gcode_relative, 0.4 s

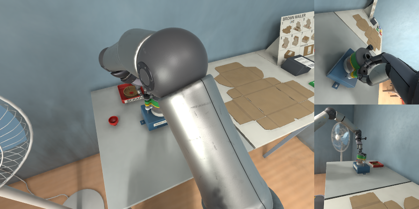R 530 -153 172, 1 -1 -100, -19 -98 0, 19, tips 13 23 104, 20 55 105, 5 55 105, -8 36 47. Base. Head -22 48. Camera 124 -30 580, 62 -26 -74, -38 -92 0

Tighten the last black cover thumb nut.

G91 G1 X0.0 Y0.0 Z-0.1 A0.0 B0.2 C-13.1 S4.3
M100 (middle) 0.1 -1.0 -0.5
